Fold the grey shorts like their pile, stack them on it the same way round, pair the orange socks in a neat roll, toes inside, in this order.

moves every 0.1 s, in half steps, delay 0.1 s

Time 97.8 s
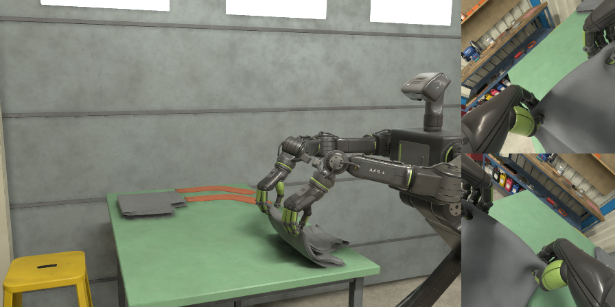C509 R536601592507600496409505460006t517542621i521563625m503562625r488558622l472559609e592559672 L548601547504600507599495514003t517457621i521437625m504439625r487443622l472442609e645566533

R515436505t503527486 L514436508
R516438507498500501500 L516438507499500503500
R516438507499500503500i499479492 L516438507
R519440507499500503500r500498500 L516438507499500503500
R520440506499500503500 L517438508
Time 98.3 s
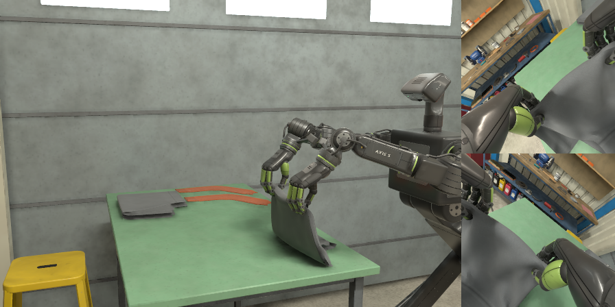C509 R539585592505600495409502459006t516542622i520564625m503562625r488558622l472559609e592552674 L552585548501600507599498514003t517457621i521437625m504439625r487443622l472442609e647560532

R519440507499500503500 L519440507499500503500
R519440507498500504500 L519442507e504470500
R521442508 L519442507498500501500
R521446508e508468502 L520444509498500504500
R519446507499500503500 L520446509
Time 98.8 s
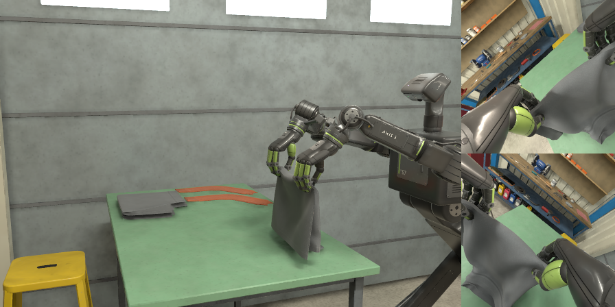C509 R544570594503600494409500459006t516542622i520564625m503562625r487558622l472559609e593544676 L556570550499600506599501514003t517457621i521437625m504439625r487443622l472442609e649553531

R519450507 L520450506
R520454506 L519452507498500501500
R520456506498500501500 L517456508499500503500
R519460507499500503500 L517458508
R516462507499500503500 L516462507
